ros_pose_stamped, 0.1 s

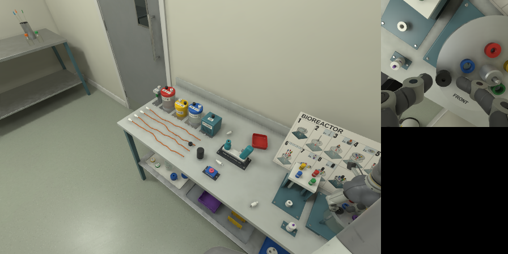R 431 -279 182, 0 -2 -100, 19 -98 2, 35, tips 0 -30 176, 30 125 157, 0 28 178, -30 125 157. Base. Camera 18 179 878, 67 20 -72, 28 -96 0
pose: {position: {x: 0.4306, y: -0.2794, z: 0.1820}, orientation: {x: 0.995, y: 0.096, z: -0.001, w: 0.009}}
gripper: {position: 0.0350}
thumb: {thumb_x: 0.0000, thumb_y: -0.0302, thumb_z: 0.1760}
index: {index_x: 0.0303, index_y: 0.1248, index_z: 0.1569}
middle: {middle_x: 0.0000, middle_y: 0.0280, middle_z: 0.1783}
ring: {ring_x: -0.0303, ring_y: 0.1252, ring_z: 0.1565}
base: {forward: 0.0000, left: 0.0000, turn_left: 0.000}

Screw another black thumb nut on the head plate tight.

pose: {position: {x: 0.4303, y: -0.2787, z: 0.1790}, orientation: {x: 0.946, y: 0.324, z: 0.009, w: 0.021}}
gripper: {position: 0.0354}
thumb: {thumb_x: 0.0000, thumb_y: -0.0305, thumb_z: 0.1761}
index: {index_x: 0.0303, index_y: 0.1245, index_z: 0.1570}
middle: {middle_x: 0.0000, middle_y: 0.0279, middle_z: 0.1785}
ring: {ring_x: -0.0303, ring_y: 0.1252, ring_z: 0.1566}
